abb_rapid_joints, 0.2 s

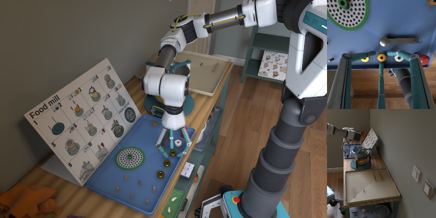R joints 69 26 -89 94 -110 83 42, 454 -5 20, 0 1 -100, -90 -44 0, 40, tips 0 -27 199, 24 14 199, -21 12 199. Torso joints 457. Base. Camera 574 624 717, -11 -79 -61, -99 13 1
MoveAbsJ [69.1,26.3,-89.2,93.7,-109.5,82.7,42.2], vmax, fine, tool0;
g_MoveTo 39.9;
Set_thumb [0.0,-27.1,199.5];
Set_index [23.5,13.7,199.2];
Set_middle [-21.5,12.1,198.7];
Set_torso [457.5];
Set_base [0.0,0.0,0.0];

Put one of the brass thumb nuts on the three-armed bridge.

MoveAbsJ [68.9,26.3,-89.3,93.6,-109.7,82.5,42.2], vmax, fine, tool0;
g_MoveTo 40.6;
Set_thumb [0.0,-25.7,199.5];
Set_index [22.6,13.3,199.3];
Set_middle [-22.1,12.7,199.5];
